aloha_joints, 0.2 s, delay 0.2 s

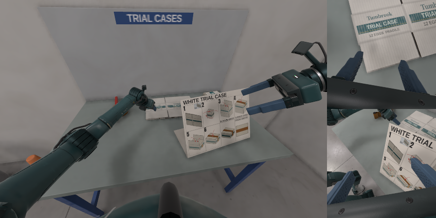R joints 47 72 -17 112 -62 80 -30, 417 -256 356, 27 73 -63, 93 -36 -2, 110. L joints 58 14 -45 59 -143 66 11, 697 122 98, 54 -17 -82, -31 -95 -1, 70. Torso joints 387. Base. Camera 115 4 547, 79 3 -62, 4 -100 0
[1.011, 0.236, -0.792, 1.029, -2.489, 1.145, 0.201, 0.64, 0.814, 1.255, -0.305, 1.953, -1.078, 1.403, -0.526, 1.00, 0.387, 0.000, 0.000, 0.000]

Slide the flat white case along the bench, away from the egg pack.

[1.008, 0.241, -0.791, 1.040, -2.490, 1.149, 0.205, 0.64, 0.812, 1.259, -0.302, 1.958, -1.075, 1.402, -0.525, 1.00, 0.387, 0.086, 0.003, -0.054]
